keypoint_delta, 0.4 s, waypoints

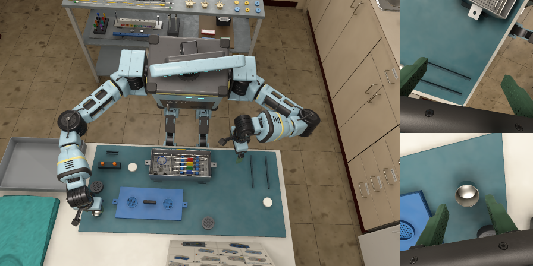R -403 1277 297, 0 100 0, -100 0 1, 55. L 222 1129 541, 0 100 0, -17 0 99, 110. Base. Camera 1358, 5 88 48, 100 -5 0

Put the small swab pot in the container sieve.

R498546498500499500500499499 L499501500501499500502499500 B500500500
